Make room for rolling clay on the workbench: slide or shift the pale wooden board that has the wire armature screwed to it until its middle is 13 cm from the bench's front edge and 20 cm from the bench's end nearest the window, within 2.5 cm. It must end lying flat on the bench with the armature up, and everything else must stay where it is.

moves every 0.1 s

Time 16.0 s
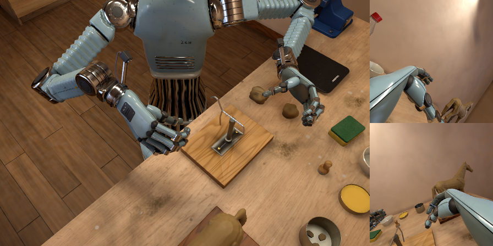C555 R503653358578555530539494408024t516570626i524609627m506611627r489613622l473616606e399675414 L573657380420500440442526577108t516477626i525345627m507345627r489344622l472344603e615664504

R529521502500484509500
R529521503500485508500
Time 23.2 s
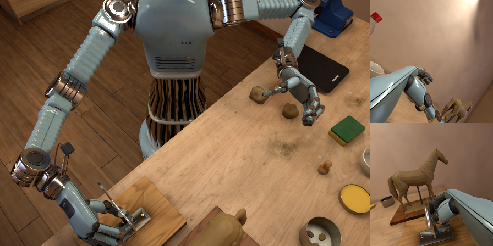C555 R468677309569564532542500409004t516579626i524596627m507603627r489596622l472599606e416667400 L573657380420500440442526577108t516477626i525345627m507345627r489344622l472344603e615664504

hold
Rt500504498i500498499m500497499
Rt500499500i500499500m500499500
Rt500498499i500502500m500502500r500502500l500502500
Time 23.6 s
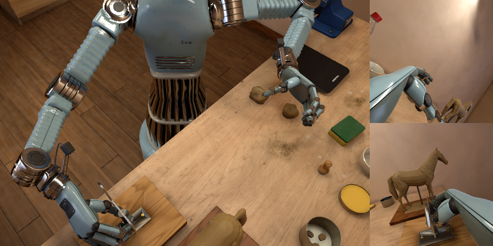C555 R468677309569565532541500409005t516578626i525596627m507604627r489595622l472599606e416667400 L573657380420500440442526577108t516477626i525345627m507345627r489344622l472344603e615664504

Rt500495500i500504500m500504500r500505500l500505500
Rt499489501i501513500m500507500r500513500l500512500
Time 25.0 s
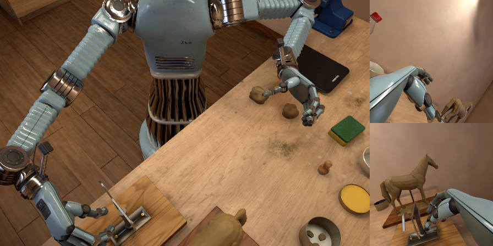C555 R455672306572564528536500407028t516566627i525611627m506611627r489611622l472614606e414661400 L573657380420500440442526577108t516477626i525345627m507345627r489344622l472344603e615664504

R467474504500508500500t500501499
R472475506500507501500
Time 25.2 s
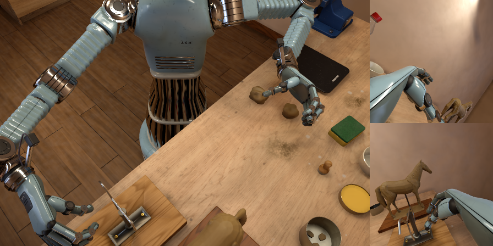C555 R447666306573564523530500404028t516567626i525611627m506611627r489611622l472614606e409659402 L573657380420500440442526577108t516477626i525345627m507345627r489344622l472344603e615664504

R478477506500506500500e481492510
R484481505500504500500
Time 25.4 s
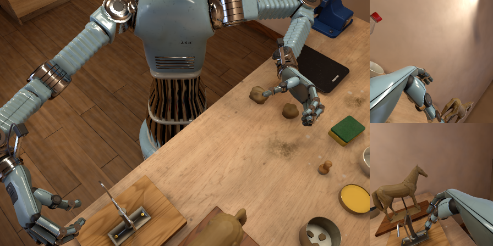C555 R442661307574564519525501403027t516567626i525611627m506611627r489611622l472614606e405658405 L573657380420500440442526577108t516477626i525345627m507345627r489344622l472344603e615664504

R488486504500503500500
R493491503
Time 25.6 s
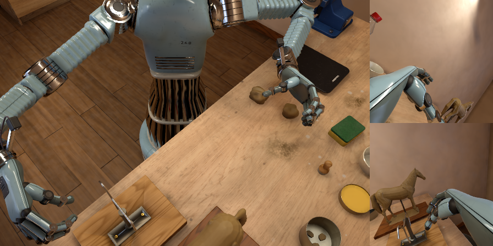C555 R439658308575564517522501403027t516567626i525611627m506611627r489611622l472614606e402656406 L573657380420500440442526577108t516477626i525345627m507345627r489344622l472344603e615664504

R497496502
hold
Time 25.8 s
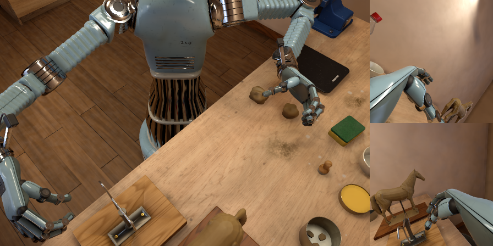C555 R438657309575564517522501402027t516567626i525611627m506611627r489611622l472614606e402656406 L573657380420500440442526577108t516477626i525345627m507345627r489344622l472344603e615664504

hold
hold
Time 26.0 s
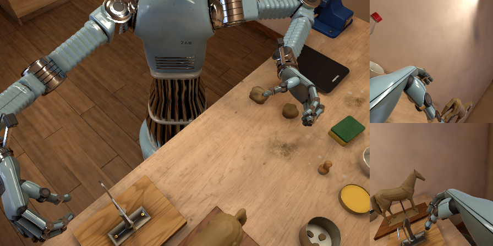C555 R438657309575564517522501402027t516567626i525611627m506611627r489611622l472614606e402656406 L573657380420500440442526577108t516477626i525345627m507345627r489344622l472344603e615664504

hold
hold
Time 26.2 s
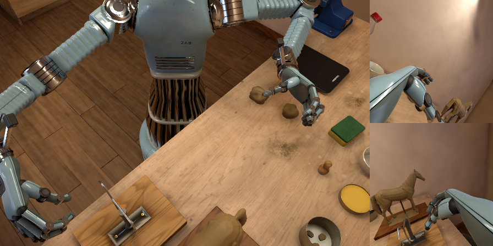C555 R439657309575564517522501402027t516567626i525611627m506611627r489611622l472614606e402656406 L573657380420500440442526577108t516477626i525345627m507345627r489344622l472344603e615664504

hold
hold
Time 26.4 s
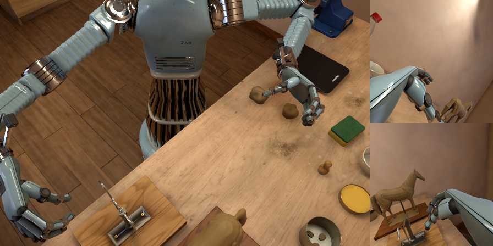C555 R439657309575564517522501402027t516567626i525611627m506611627r489611622l472614606e402656406 L573657380420500440442526577108t516477626i525345627m507345627r489344622l472344603e615664504

R500500500
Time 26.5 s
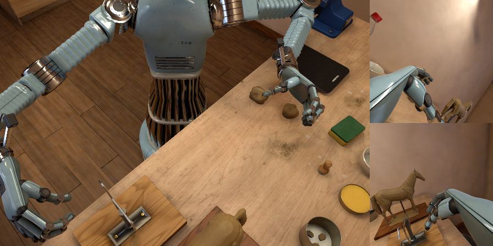C555 R439657309575564517522501402027t516567626i525611627m506611627r489611622l472614606e402656406 L573657380420500440442526577108t516477626i525345627m507345627r489344622l472344603e615664504

done
